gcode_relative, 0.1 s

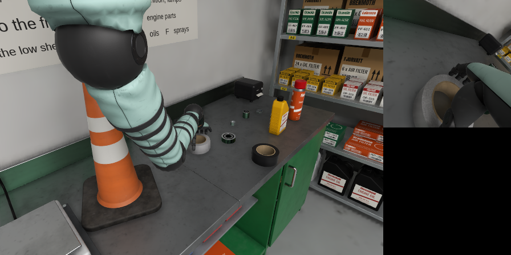R 527 362 38, 0 0 -100, 84 54 0, 96, tips 15 -26 117, 28 119 116, 5 120 117, -18 120 113, -43 115 94. Base. Camera -143 -323 645, 60 64 -48, 72 -69 -3

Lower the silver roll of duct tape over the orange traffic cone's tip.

G91 G1 X-0.2 Y0.3 Z-0.7
M100 (index) -0.1 -1.2 1.0
M100 (middle) 0.0 -1.4 1.1
M100 (ring) 0.6 -1.4 0.7
M100 (little) 0.3 -1.6 1.1
